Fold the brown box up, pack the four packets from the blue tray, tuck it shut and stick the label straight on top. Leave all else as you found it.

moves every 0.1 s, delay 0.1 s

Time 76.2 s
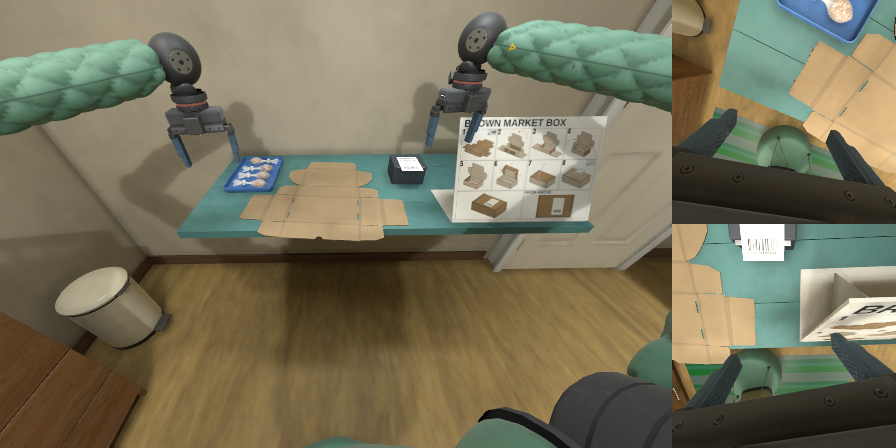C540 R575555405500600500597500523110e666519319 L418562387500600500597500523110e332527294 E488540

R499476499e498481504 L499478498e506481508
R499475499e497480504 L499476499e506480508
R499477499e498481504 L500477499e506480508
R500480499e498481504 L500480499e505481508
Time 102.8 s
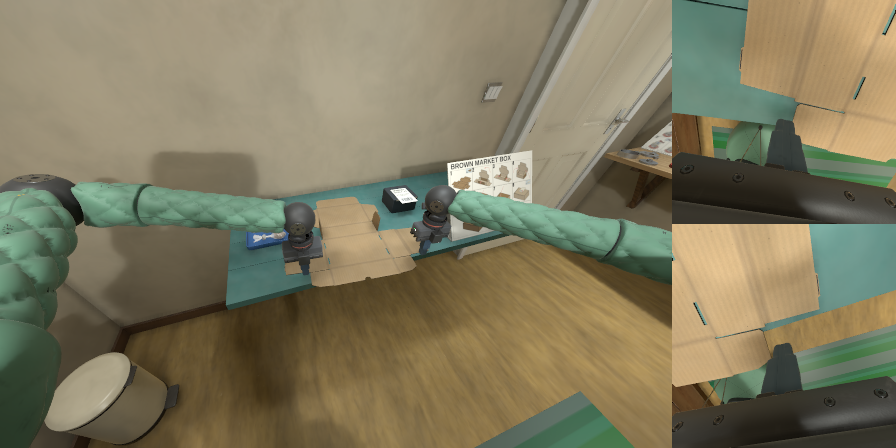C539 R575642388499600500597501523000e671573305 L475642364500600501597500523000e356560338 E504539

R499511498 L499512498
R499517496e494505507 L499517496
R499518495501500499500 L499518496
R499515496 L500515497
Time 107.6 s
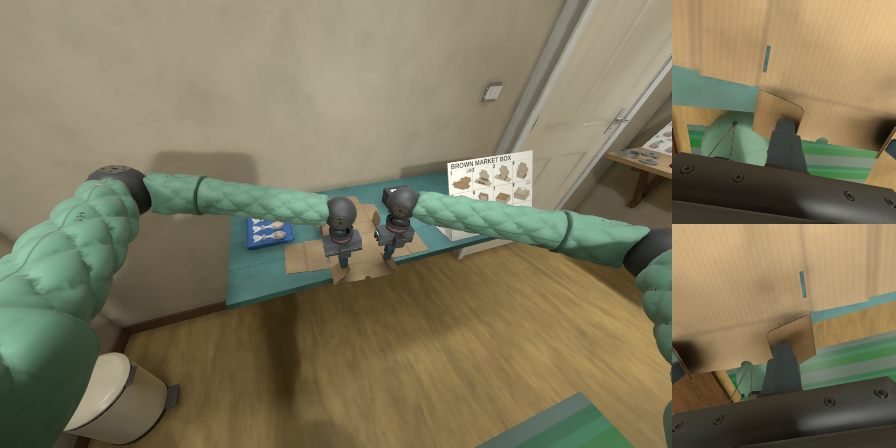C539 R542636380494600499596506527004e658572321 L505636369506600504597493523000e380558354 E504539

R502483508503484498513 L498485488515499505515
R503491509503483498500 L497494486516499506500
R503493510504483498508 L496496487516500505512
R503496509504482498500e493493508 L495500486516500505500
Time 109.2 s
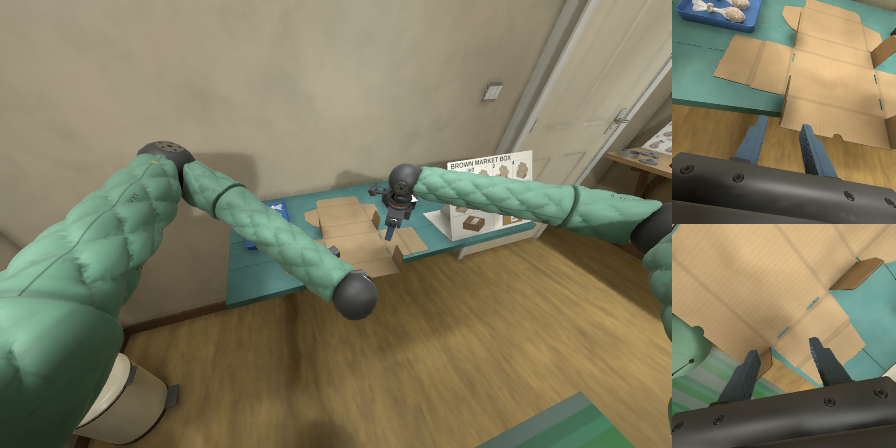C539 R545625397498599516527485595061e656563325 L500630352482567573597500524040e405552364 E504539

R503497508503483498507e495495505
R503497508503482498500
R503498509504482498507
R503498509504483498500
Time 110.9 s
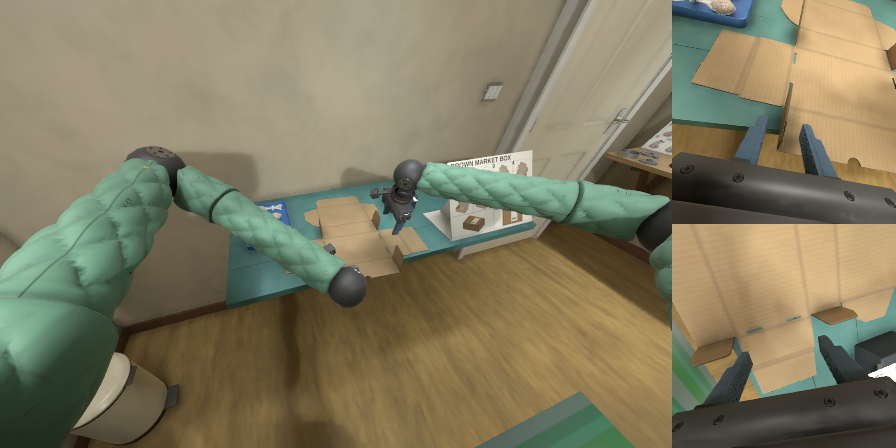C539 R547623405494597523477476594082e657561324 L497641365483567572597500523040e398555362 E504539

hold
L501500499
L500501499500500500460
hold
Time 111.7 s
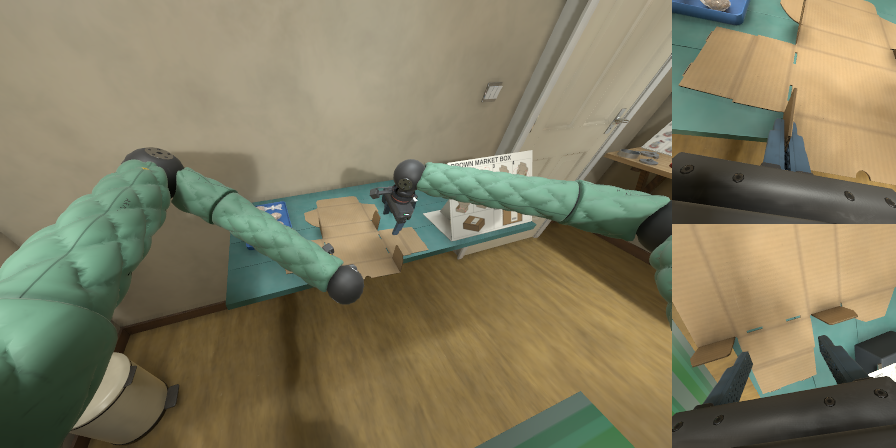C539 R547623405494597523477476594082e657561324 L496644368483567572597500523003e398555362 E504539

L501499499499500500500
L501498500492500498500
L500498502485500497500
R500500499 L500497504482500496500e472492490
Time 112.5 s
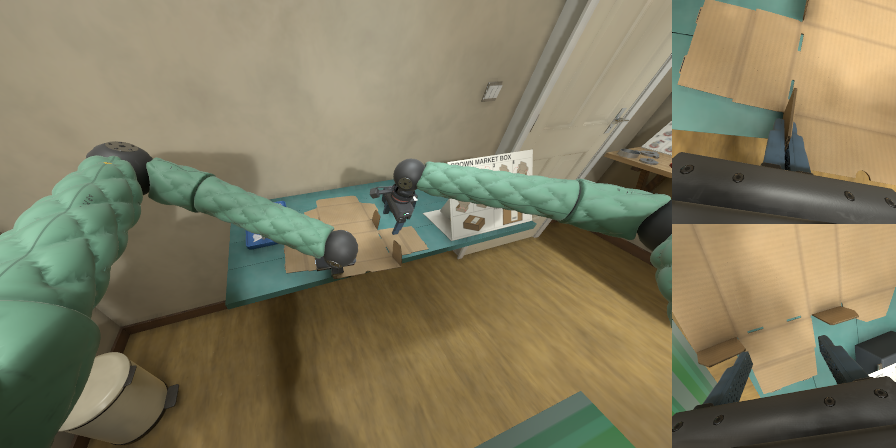C539 R547622406494597523477476594082e657560324 L495641371490590541597500523002e384550356 E504539

L499498504480500495500
L500498505480500496500
L500499505481500496500
L500500505481500496500
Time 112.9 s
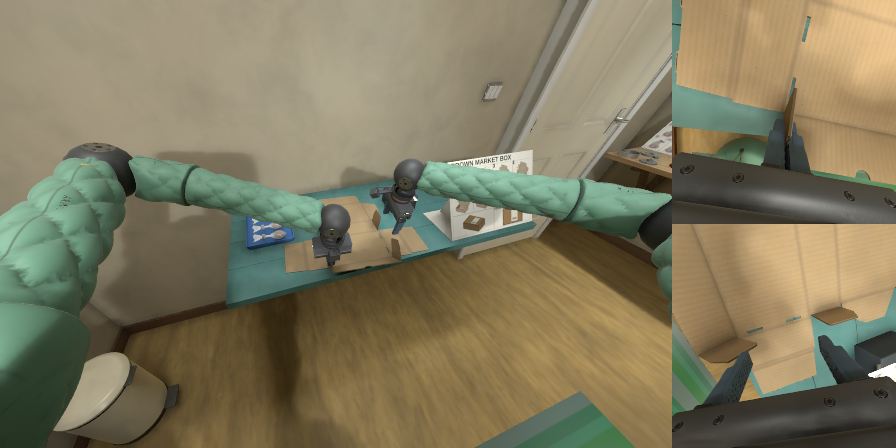C539 R547623406494597523477476594082e657560324 L495640373496598517597500523002e379550353 E504539

L499501504481500496500
L499501504481499496500
L499501505480499496500e499514499
L500502505481500496500e503513501
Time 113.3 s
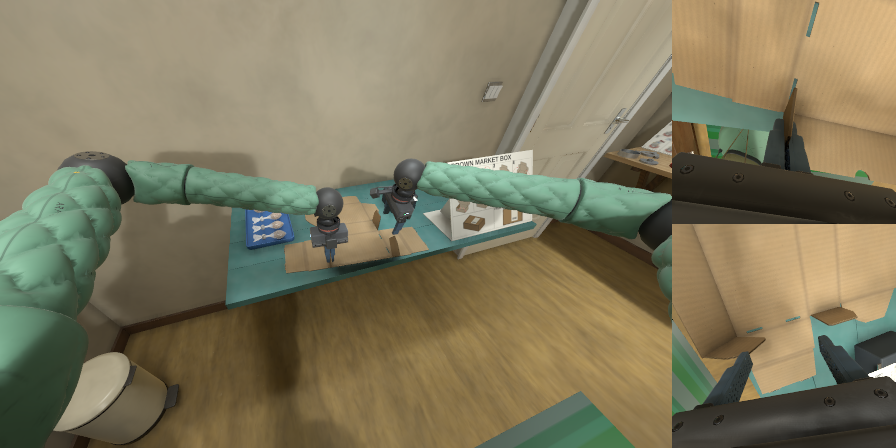C539 R547623405494597523477476594082e657560324 L494640376503599489597500523002e375554352 E504539

L500502505482500496500e503516501
L499503505481500496500
L499503505481500496500
L499504504481500496500
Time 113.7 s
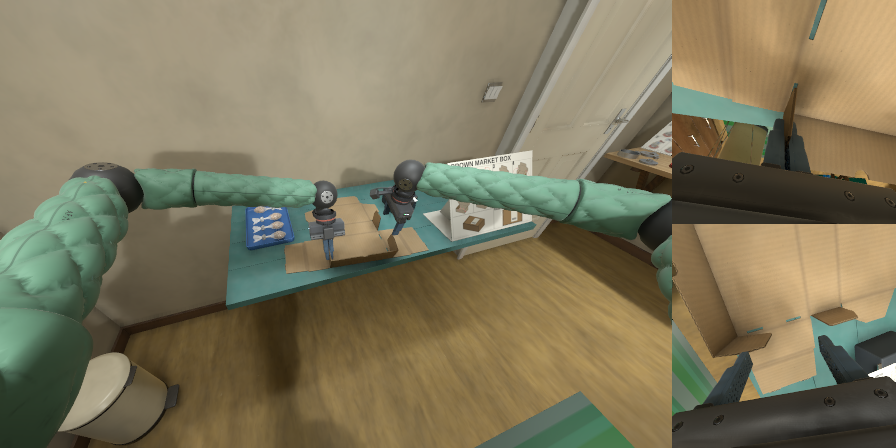C539 R547623405494597523477476594082e657560324 L494641379510592461597500523002e376560352 E504539

L500504503481500497500
L500505504482500497500
R501502499 L500505503483500497500
R501511499 L500504501489500498500
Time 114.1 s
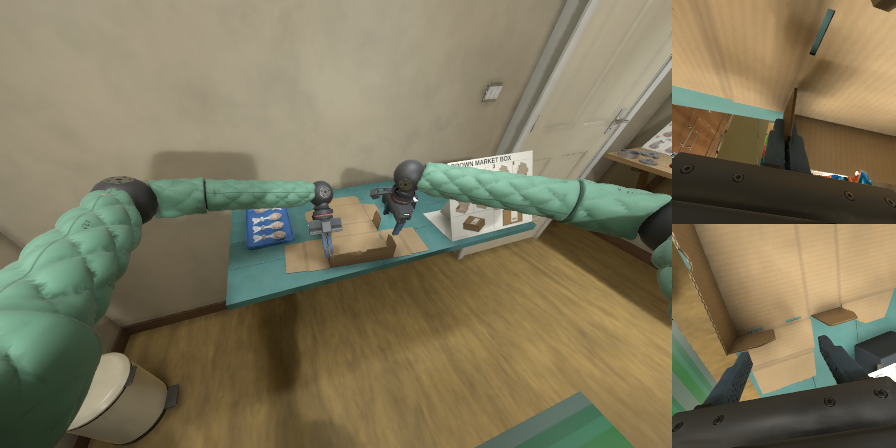C539 R547623405494597523477476594082e657560324 L493642381515577438597500523002e379568353 E504539

R501520499
R501518498
R501511499
R501507499
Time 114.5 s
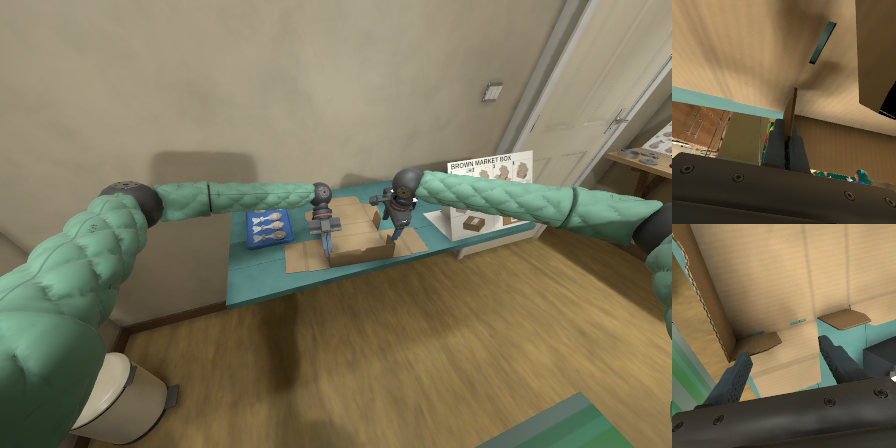C539 R547630405494597523477476594082e657563324 L493643382516573433597500524002e381571353 E504539

R501507499
R501507500
hold
hold
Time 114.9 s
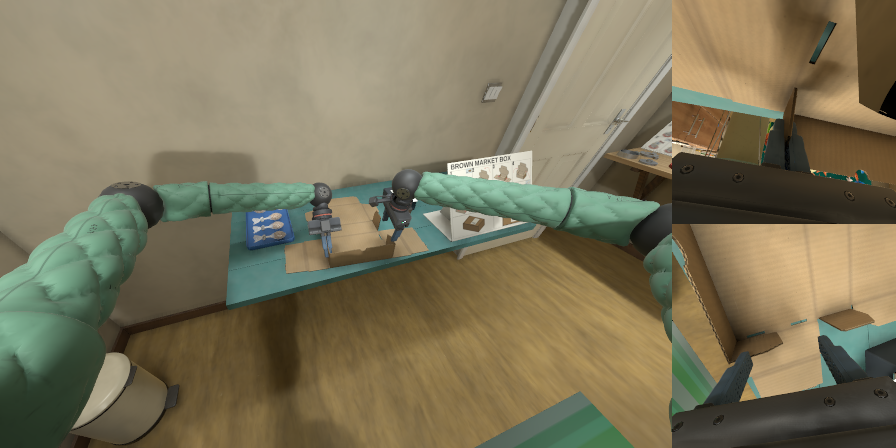C539 R547631405495597522477477595081e656564324 L493643382516572433597500524002e381572353 E504539

L501502498500500500538
hold
R501506499
hold
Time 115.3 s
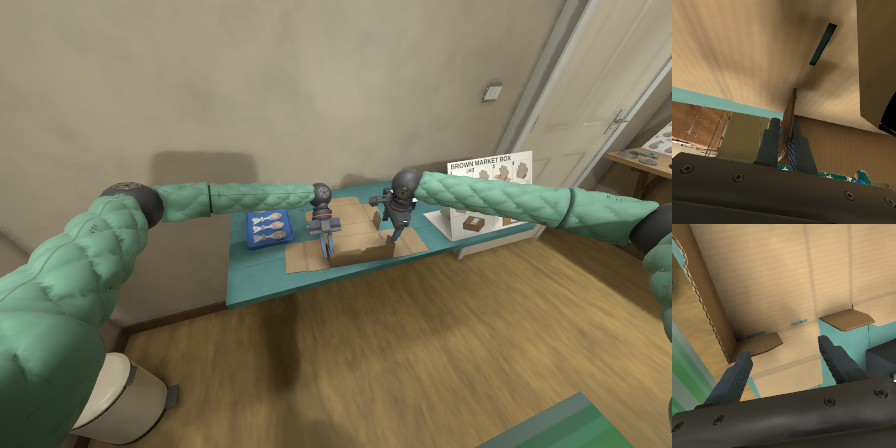C539 R547631405495597522477477595081e656564324 L493643382517572433597500524023e381572353 E504539

hold
hold
L500498501
L498487512e506494504
L496477524e509490506
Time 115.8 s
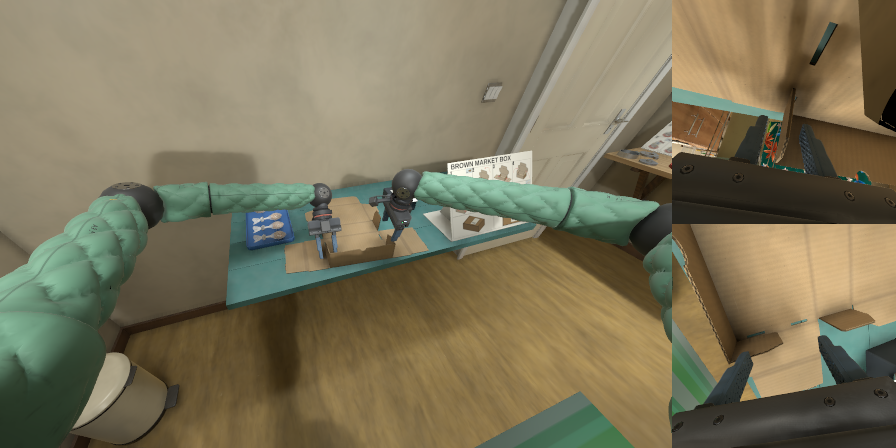C539 R547631405495597522477477595081e656564324 L493643382516572433597500524040e381572353 E504539

L494476537496501499500e516494508
L491483544492501499500e527503512
L491490549489500498500e536510514
L491498548487500497500e542515514
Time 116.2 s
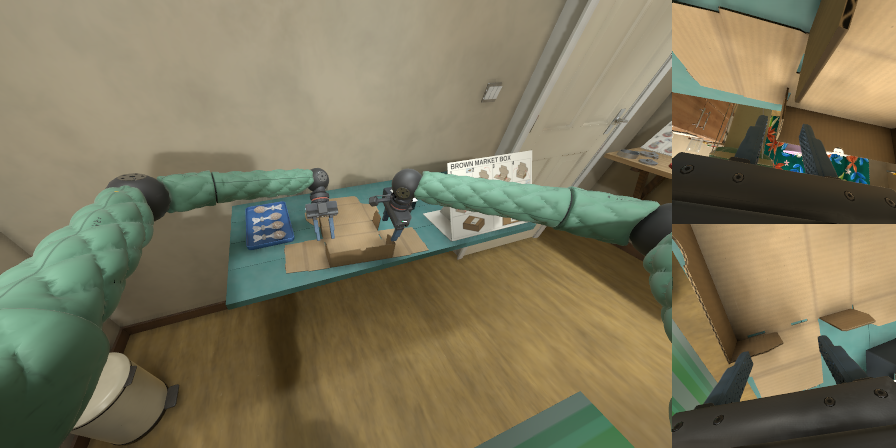C539 R547630405495597522477477595081e656564324 L489633397517568429597500523040e387568357 E504539

L492510540489500498500
L493520532493501499500
L495526521
L498528512
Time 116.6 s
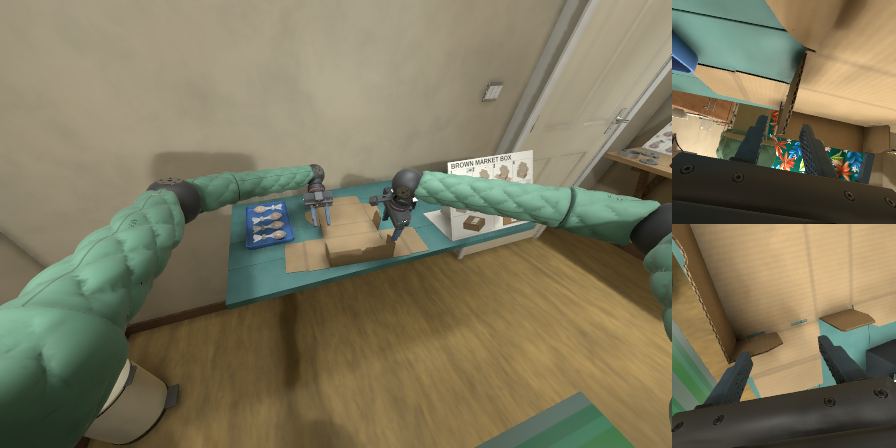C539 R547630405495597522477477595081e656563324 L485638417519554418597500523040e405576362 E504539

L499519505
hold
hold
L501500499500500500460
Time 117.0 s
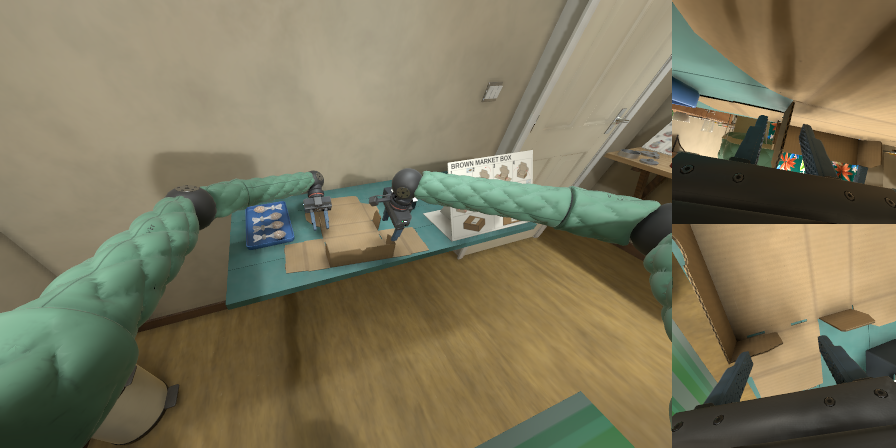C539 R547630405495597522477477595081e656563324 L484644420519554418597500522040e408579362 E504539

hold
hold
hold
L501500498501500501500
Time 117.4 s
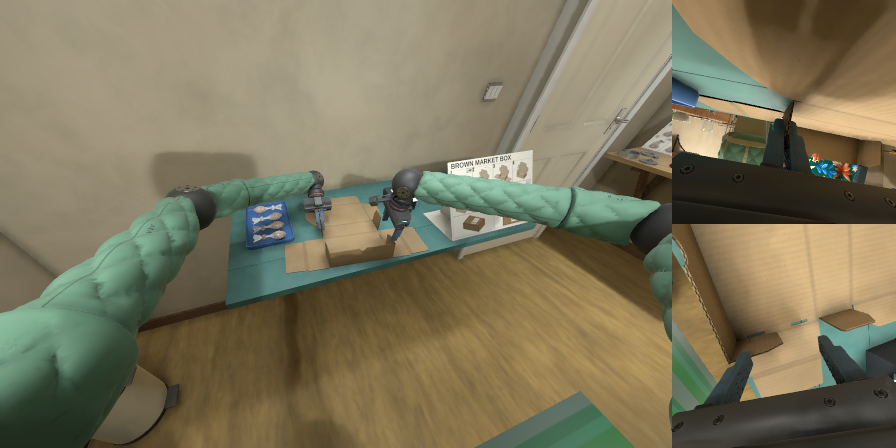C539 R547630405495597522477477595081e656564324 L484644420519554418597500522003e408579362 E504539

L501499497508500502500e497492501
L502498495515500503500
L501497494518500504500
L502497494519500504500
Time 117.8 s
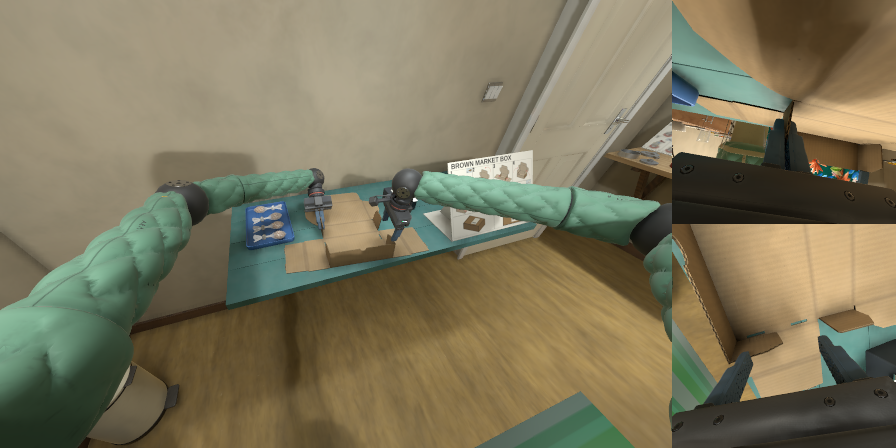C539 R547630405495597522477477595081e656564324 L485643419517567427597500523002e400572361 E504539

L502498494519500504500
L502498494519500504500e483484496
L503498493519500504500e483483495
L503498493518501504500e487486496
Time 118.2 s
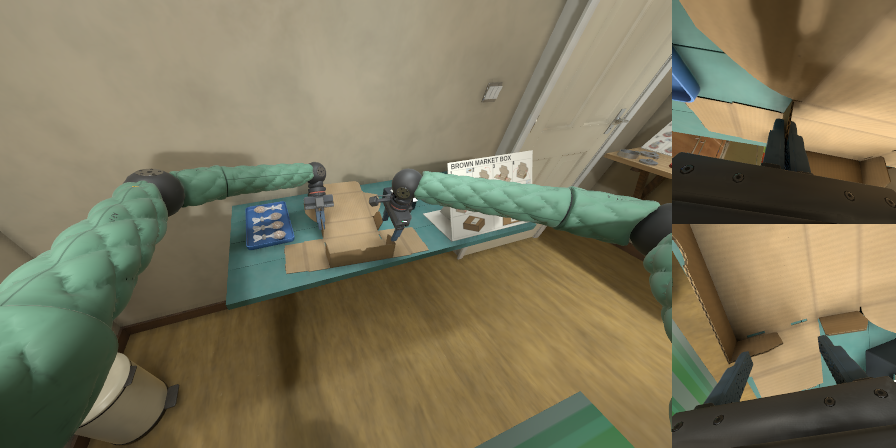C539 R547630405495597522477477595081e656564324 L485642417513583446597500523002e392565359 E504539

L503499493518501504500e488488496
L503499492519501504500e487488495
L503500492519500504500e488489495
L503500492518500504500e491490496
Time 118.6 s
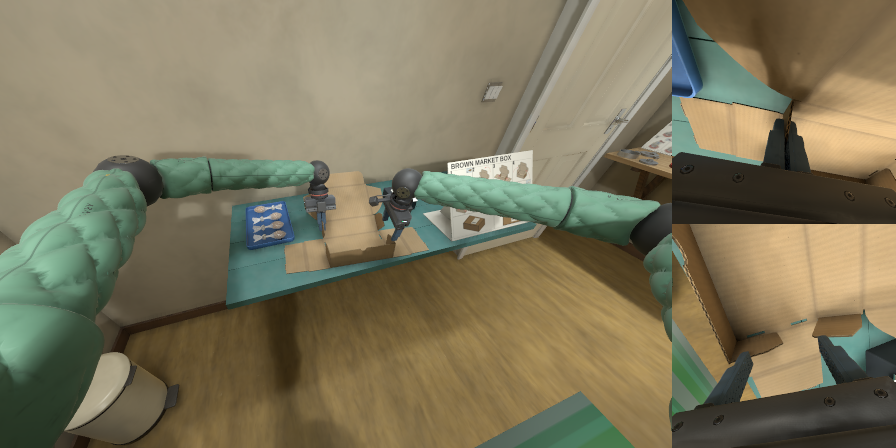C539 R547630405495597522477477595081e656564324 L485641414505597476597500523002e383555356 E504539

L503501492518501504500e492490497
L503502492518501503500
L503502492518501504500
L503503492517501504500
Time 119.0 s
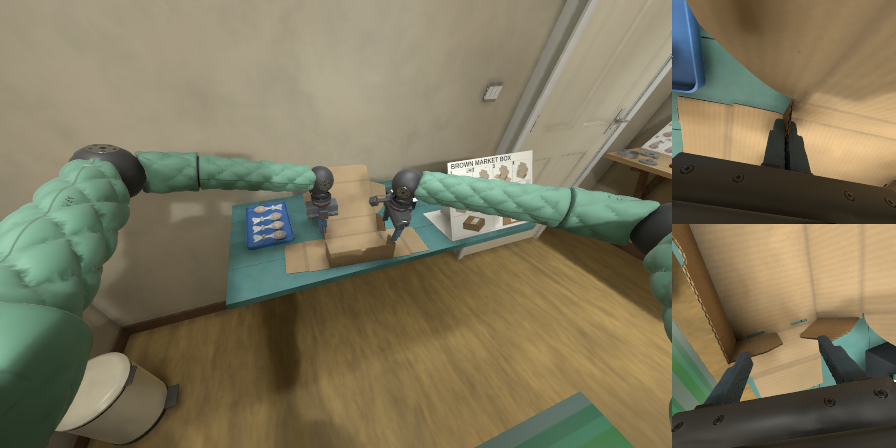C539 R547630405495597522477477595081e656564324 L486640412500600501597500523002e380550354 E504539

L503504492518501504500
L503504492518500504500
L502505492516500504500e504500502
L502506493516501504500
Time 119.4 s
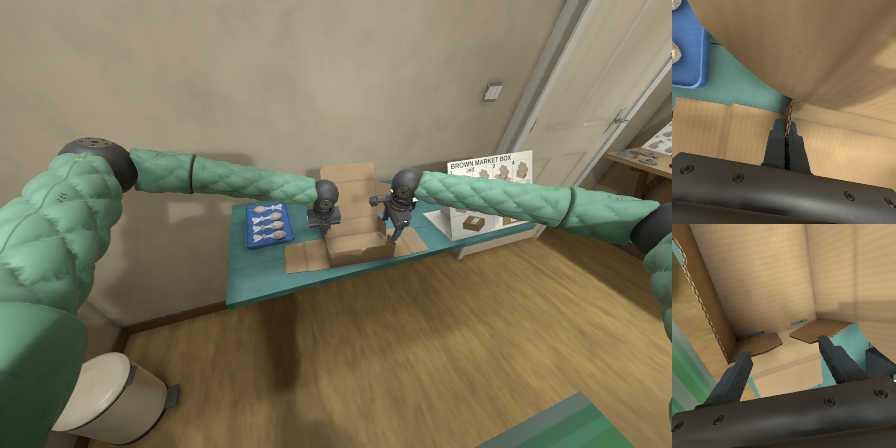C539 R547630405495597522477477595081e656564324 L487640409493595530597500523002e379547353 E504539

L502507493516501504500
L502507493515500504500
L502506495509500502500
hold
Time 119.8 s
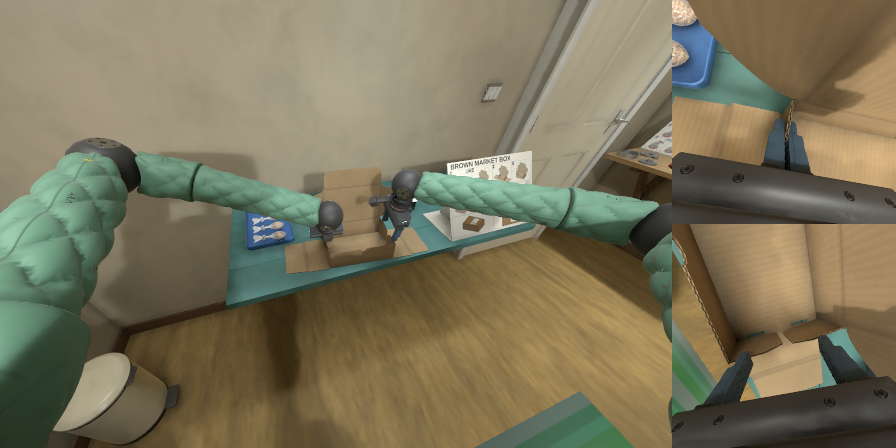C539 R547631406495597522477477595081e656564325 L487642407488583554597500522002e381548355 E504539

hold
R500508500497501500500
R500510500492501499500
R500511500491501498500
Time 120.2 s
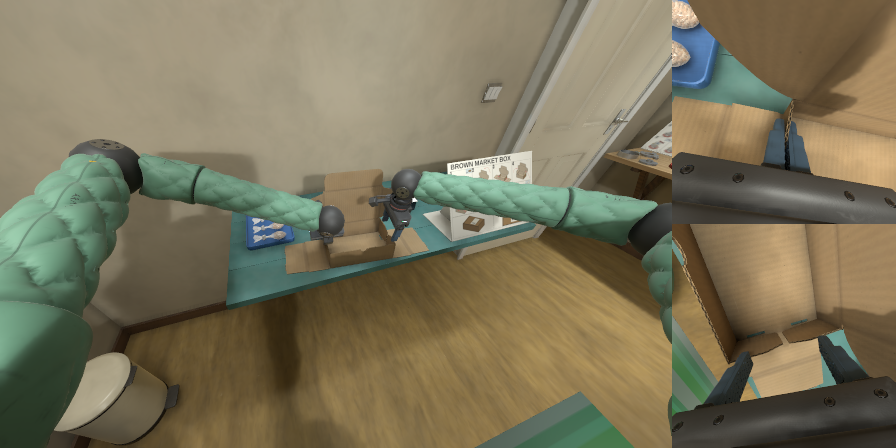C539 R547631406496598517477482596081e654564327 L487642407487581557598500522002e381549355 E504539

R500512500491501498500
R500512499491501498500
R500512499491500499500
R500510499495500500500
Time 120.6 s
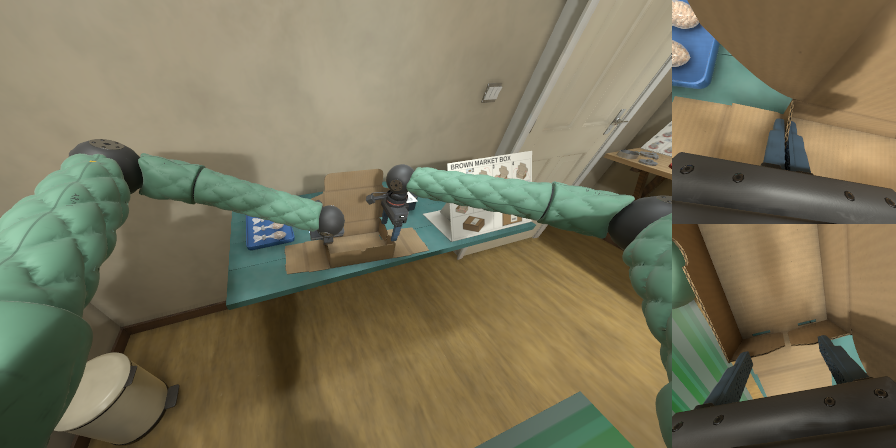C539 R547633406500600501477499597081e649564331 L487642407487581557597500522002e381549355 E504539

hold
hold
L501504499498500500524
hold
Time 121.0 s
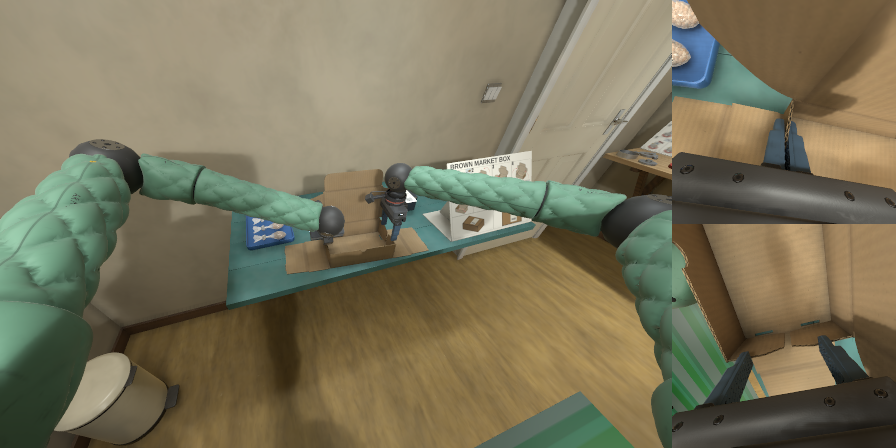C539 R547633406500600499477501597081e649564331 L487642407487581557597500522002e381549355 E504539

hold
hold
L500498498
L502487491e499494499
